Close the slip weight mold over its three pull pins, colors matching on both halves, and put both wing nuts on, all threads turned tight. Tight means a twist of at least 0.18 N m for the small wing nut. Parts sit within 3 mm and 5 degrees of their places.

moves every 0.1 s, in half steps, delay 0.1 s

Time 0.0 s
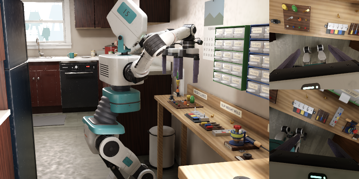C511 R571563628500600500539500408128e522513574 L559567714500600500540500408128e516511775

hold
B500500498
B499500493
B498500485
B498500478
B497500471
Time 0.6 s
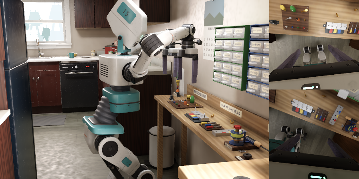C511 R568563624500600500536500407128e517513572 L559567711500600500536500407128e519511773

R500500498 B497500464
R498500498 L500500498 B496500457
B495500450
B494500445
B494501440
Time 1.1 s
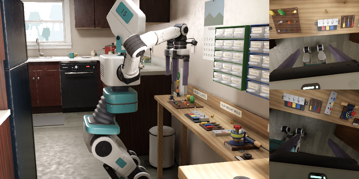C511 R555563609500600500521500402128e500513566 L560567696500600500522500402128e528511765

B494501435
B493501430
R498500498 B493500426
L498500498 B493500423
B492500421
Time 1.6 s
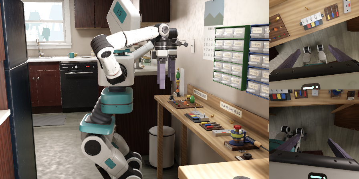C511 R528563588500600500495500400128e464513561 L555567671500600500495500400128e542511747

B492501419
B492501418
B492501417
B492500417
B492500418
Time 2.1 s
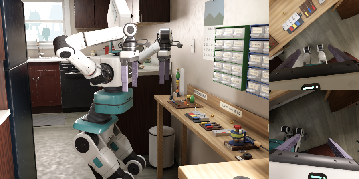C511 R490563574500600500464500407128e421513568 L541567644500600500465500406128e552511720

B492501419
B492501421
B492501424
B493500427
B494500431
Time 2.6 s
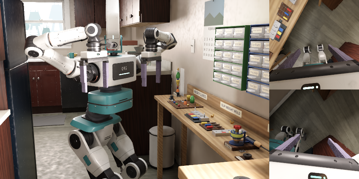C511 R447563572500600500436500423128e376514592 L518567623500600501436500423128e553511688

B494500435
R502500500 B494501440
B494501446
B495500452
L502500500 B496500458
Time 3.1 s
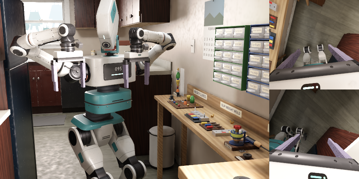C511 R421563579500600500422500438128e358513610 L501567613500600500422500438128e549511672

B497500465
R502500500 B497500472
B498500479
B499500486
R502500498 L502500500 B499500493
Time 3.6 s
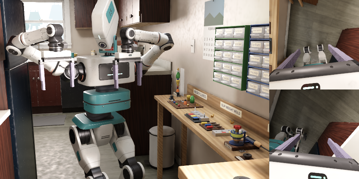C511 R408563584500600500415500447128e347513624 L491567610500600500415500447128e545511661

hold
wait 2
L500500500
hold
hold
L516508504500496500460
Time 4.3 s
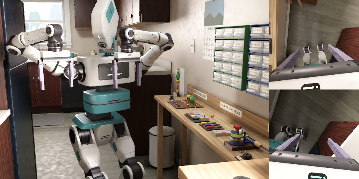C511 R407563584500600500415500448128e346513625 L490567610500600500415500447128e544511660

L535516509500488500460
L561526514500480500460
L582534519500474500500
L598542524500470500460
L605546527500468500460e570522560
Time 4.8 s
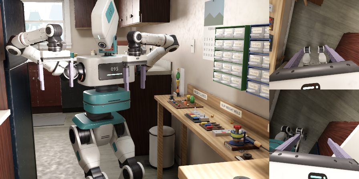C511 R407563584500600500415500448128e346513625 L505573613500600500425500434088e559515669

L609548527500466500460e566524564
L609546527500466500465e560528563
L607548527502466500500e552530562
L609548527502466498500
L609546527500466498500
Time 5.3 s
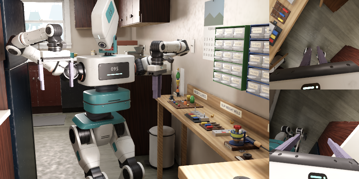C511 R407563584500600500415500448128e346513625 L535587620499600500450500413025e575523687

L607546527500466500500
L607548527500466500500
L609548527500466498500e523528554
L609546527500466498500e518524549
L609544527500466498500e514526542
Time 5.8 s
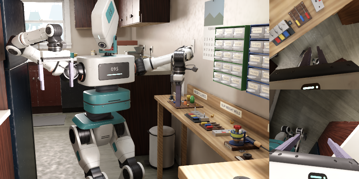C511 R407563584500600500415500448128e346513625 L562598627499600500477500403025e582531700

L609548527500466498500e513530538
L605548527500466498500e510528530
L598546524500470500500e507524521
L584546520500474500500e504520513
L555544514500484498500
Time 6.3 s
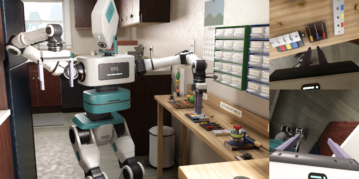C511 R407563584500600500415500448128e346513625 L591611634499600500508500400025e585539709

L524536505500494498500
L506522501498498498500
L500508500
hold
hold
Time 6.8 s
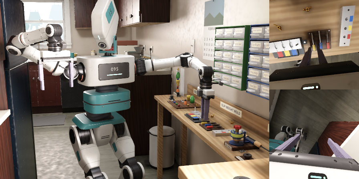C511 R407563584500600500415500448128e346513625 L598619636500600500516500401025e586542710

hold
L500514500
L498528500502500500500
L498534502
L498530500
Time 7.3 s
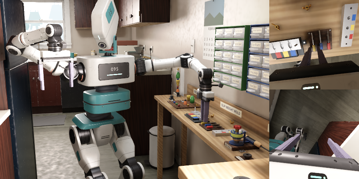C511 R407563584500600500415500448128e346513625 L598623636500600501516501401025e586543709

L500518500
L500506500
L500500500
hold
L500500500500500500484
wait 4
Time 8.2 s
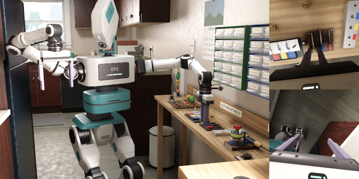C511 R407563584500600500415500448128e346513625 L598626636500600501516501401025e586544708

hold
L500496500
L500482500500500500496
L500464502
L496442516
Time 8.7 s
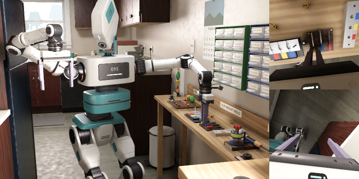C511 R407563584500600500415500448128e346513625 L598625636500600500516500401013e586544709

L491428533
L486430561
L480446588500500500500e493492592
L475476606
L473506609
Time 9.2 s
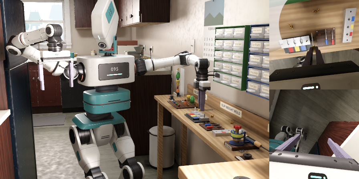C511 R407563584500600500415500448128e346513625 L595608648501600499516499401013e586540724

L477534594
L482550572
L490552543
L496542518
L499524504
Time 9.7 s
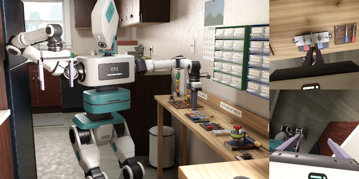C511 R407563585500600500415500448128e346513625 L590617670500600500516500401013e581550745

hold
hold
hold
L500508500
L498516502
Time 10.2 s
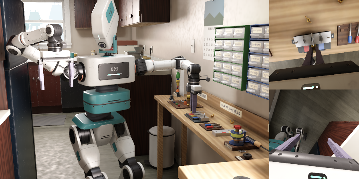C511 R407563584500600500415500448128e346513625 L590619671500600500516500401013e581550745

L498520502
L500518502
L500512502
hold
hold
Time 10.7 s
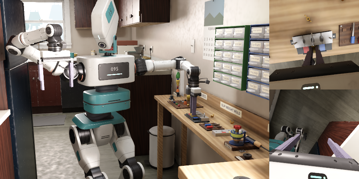C511 R407563584500600500415500448128e346513625 L590623671501600500516500401013e581551746

L500502500500500502512
hold
hold
hold
L498496500
L498480500
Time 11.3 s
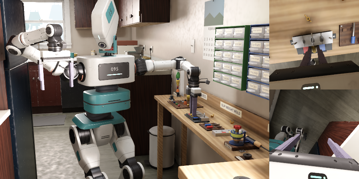C511 R407563584500600500415500448128e346513625 L590623671500600500516500401025e581551746

L497464495
L487460466
L475464432
L479478400500498500500e525454405
L494492384e520452382
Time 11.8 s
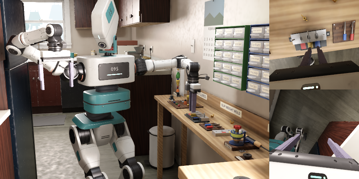C511 R407563584500600500415500448128e346513625 L586615661500600500516500401025e585544733

L520498382
L546500387500498502500
L566502404
L571508425
L553520455
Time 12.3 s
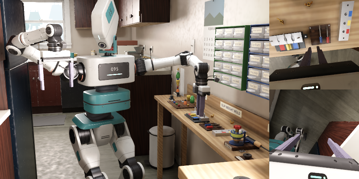C511 R407563584500600500415500448128e346513625 L596614632499600501518501402025e585540703

L529530478
L513524494
hold
hold
hold
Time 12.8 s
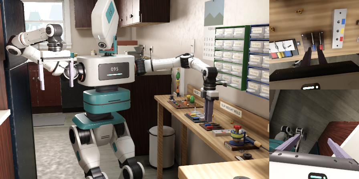C511 R407563584500600500415500448128e346513625 L601619627499600500518500402025e585542700

hold
L502514500
L500528500
L500536502500500498500
L500532502
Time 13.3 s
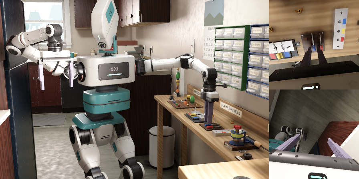C511 R407563584500600500415500448128e346513625 L601623627499600500518500402025e585544700

L500518500
L500506500
hold
hold
L500500500500500500485
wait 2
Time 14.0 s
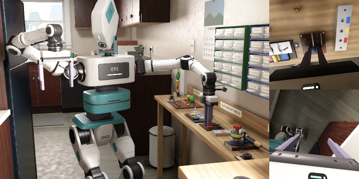C511 R407563584500600500415500448128e346513625 L601626627500600500518500402025e585545700

hold
hold
hold
L500496500500500500496
L500482500
L500464502e499482510
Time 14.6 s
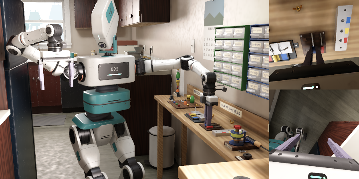C511 R407563584500600500415500448128e346513625 L601626627500600500518500402013e585544700

L496442516e499470522
L491426533
L484428560500502500500
L476444586
L472476603
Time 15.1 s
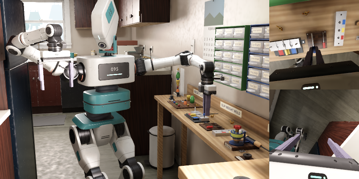C511 R407563584500600500415500448128e346513625 L599611635501600499517499402013e585539709

L469506607502502502500
L473534593
L478550572
L486552542
L496540518
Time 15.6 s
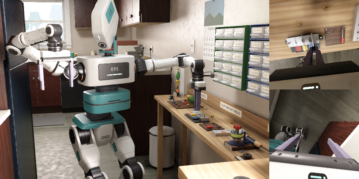C511 R407563585500600500415500448128e346513625 L592613660500600499516499401013e584545735

L499524506
hold
hold
hold
L500510500
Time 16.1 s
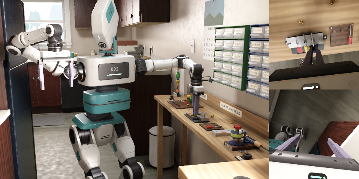C511 R407563584500600500415500448128e346513625 L592619662500600500516500401013e584547737

L500522500
L500526498
L500522498e501496496
L500514500
hold
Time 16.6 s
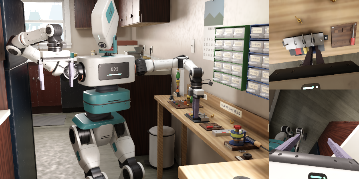C511 R407563585500600500415500448128e346513625 L592624662500600499516499401013e584547736

hold
L500500500
L502494498500498500500
hold
L500500500
L500506500
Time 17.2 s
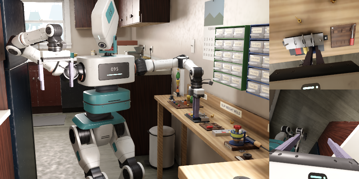C511 R407563584500600500415500448128e346513625 L592623661500600499517499401013e584547736

L500506500
L500504500
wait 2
L500502500500500500512
L500498500
L500484500
L501466496
L506458473
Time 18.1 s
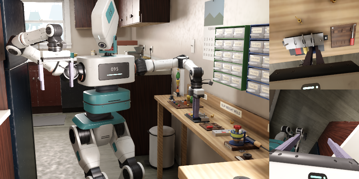C511 R407563584500600500415500448128e346513625 L592623661500600499517499401019e584547736

L514460441
L520476412502502500500
L525492394
L526498386e500476381
L526498386e490480380
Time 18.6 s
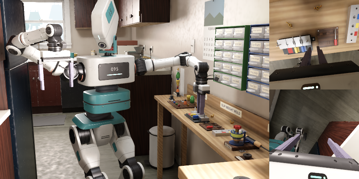C511 R407563584500600500415500448128e346513625 L596615641499600501516501401025e586540711

L524500396
L520508410
L514520443
L508528475498502498500
L505520493
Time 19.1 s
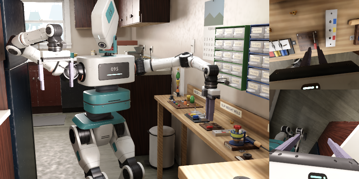C511 R407563584500600500415500448128e346513625 L601617618499600501516501401025e582541690

L502508498
hold
hold
L500514500
L500528500500498500500
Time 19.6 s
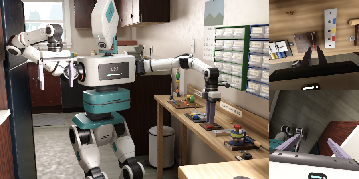C511 R407563584500600500415500448128e346513625 L601619618500600500516500401025e582542690

L500536500
L500532500
L500520500
L500506500
hold
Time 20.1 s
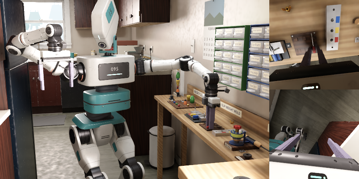C511 R407563584500600500415500448128e346513625 L601626618500600500516500401025e582545689

hold
L500500500500500502485
hold
hold
hold
L500498500500500498496
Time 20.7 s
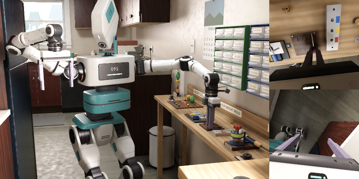C511 R407563584500600500415500448128e346513625 L601626618499600500516500401013e582545689

L500484500
L500464502
L496444518
L490434541
L486440571
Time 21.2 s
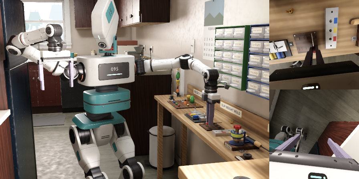C511 R407563584500600500415500448128e346513625 L601617620501600500516500401013e583540695

L481452594
L477468608e509492612
L474480614e503504613
L474494616e496522615
L474504616e489534612
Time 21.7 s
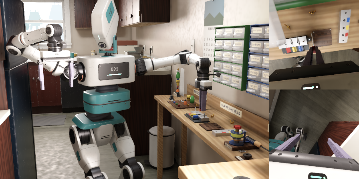C511 R407563584500600500415500448128e346513625 L595607647501600499516499401013e585540726

L474516616e479542608
L477524612502498502500
L478534598
L483542578
L489544547
